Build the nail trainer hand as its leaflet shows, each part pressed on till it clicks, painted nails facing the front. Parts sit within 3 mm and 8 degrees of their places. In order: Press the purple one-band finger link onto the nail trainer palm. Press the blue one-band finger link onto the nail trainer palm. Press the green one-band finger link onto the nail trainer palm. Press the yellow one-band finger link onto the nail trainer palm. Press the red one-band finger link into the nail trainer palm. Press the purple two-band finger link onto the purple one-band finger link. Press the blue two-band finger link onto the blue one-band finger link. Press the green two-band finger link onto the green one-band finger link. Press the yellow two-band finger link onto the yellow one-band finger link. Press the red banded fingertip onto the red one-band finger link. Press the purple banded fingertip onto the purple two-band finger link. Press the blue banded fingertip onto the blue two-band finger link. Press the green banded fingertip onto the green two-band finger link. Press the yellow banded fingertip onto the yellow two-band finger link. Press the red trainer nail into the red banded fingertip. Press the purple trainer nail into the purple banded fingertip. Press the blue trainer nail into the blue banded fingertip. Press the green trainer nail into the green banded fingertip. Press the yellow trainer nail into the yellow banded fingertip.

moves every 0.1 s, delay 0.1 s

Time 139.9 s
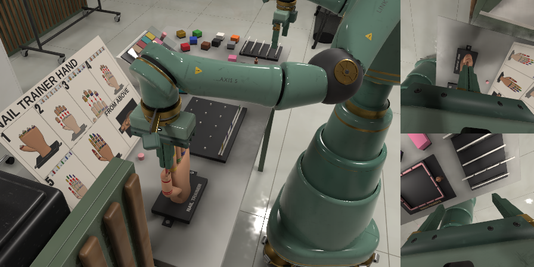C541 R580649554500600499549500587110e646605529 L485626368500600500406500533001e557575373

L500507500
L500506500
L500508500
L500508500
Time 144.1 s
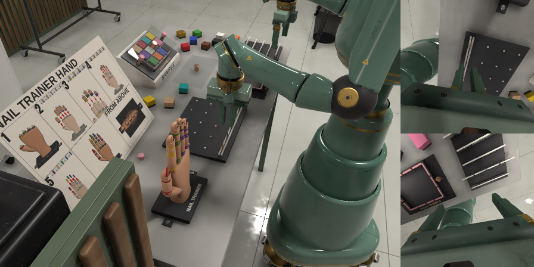C541 R580649554500600499549500587110e646605529 L521656435500600500406501533016e578598390

hold
hold
L500499500
L500500500
L500504500
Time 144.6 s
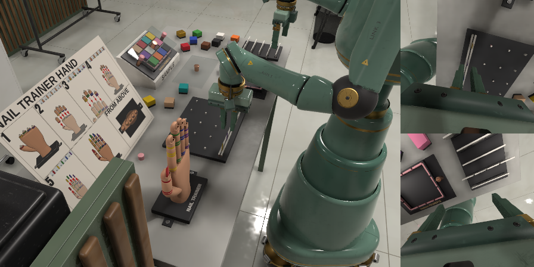C541 R580649554500600499549500587110e646605529 L522657435500600500406500533016e579598390

L500508499
L500511499
L500511500
L500509500
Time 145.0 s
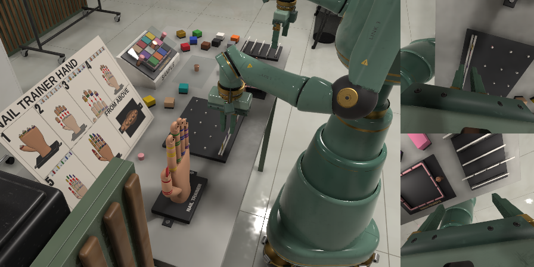C541 R580649554500600499549500587110e646605529 L521661435500600500406500533016e579598391

L500506500
L500504500
L500502500500499501484
L500500500
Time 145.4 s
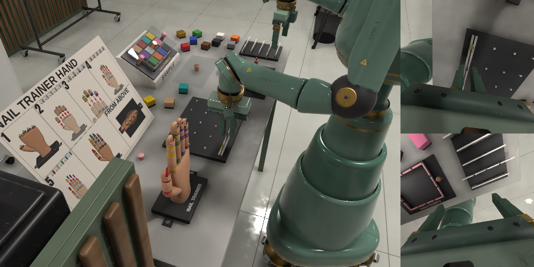C541 R580649554500600499549500587110e646605529 L521664435500600500406500533016e579598392

L500499500500500500500
hold
L500498500
L500490500
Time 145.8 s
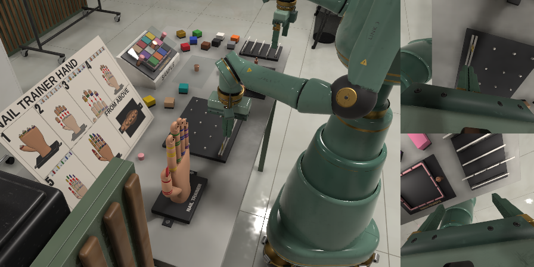C541 R580649554500600499549500587110e646605529 L521663435500600500406500533001e579598392

L500479499e501500498
L499471497
L497466495
L493461489
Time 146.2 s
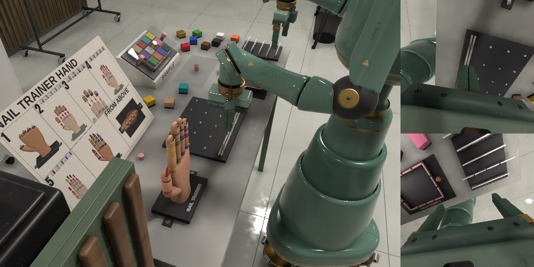C541 R580649554500600499549500587110e646605529 L521652434499600500406499533001e578597389

L489457484
L486455478
L482454473e480479478
L480454470e479475476
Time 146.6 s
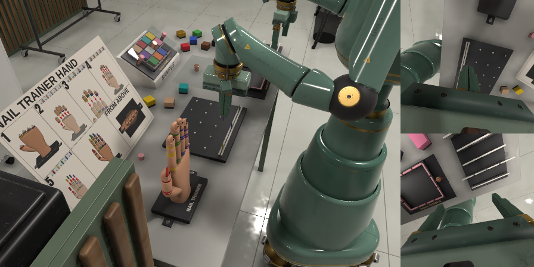C541 R580649554500600499549500587110e646605529 L515633425499600500406499533001e572590381

L481455470e478470474
L481457470e479468475
L480460470e482468478
L480465470e486472482
